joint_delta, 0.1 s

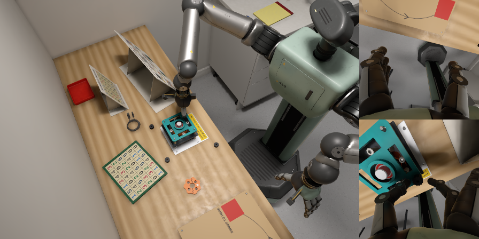R joints 128 49 -134 115 -71 16 -87, 472 -318 124, -3 -4 -100, -57 -82 5, 36, tips 0 -28 145, 23 102 129, 0 26 146, -23 103 129. L joints 151 47 -132 120 -78 36 -118, 440 282 277, 0 0 -100, 0 -100 0, 126, tips 0 76 145, 23 -74 147, 0 -74 147, -23 -74 147. Torso joints 697. Base. Camera 887 263 1222, -29 -43 -86, -80 60 -4

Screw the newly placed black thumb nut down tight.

R505501495512508481232499t500500500i500501499m500500500r500501499 L499500500500500499500500 B500500500
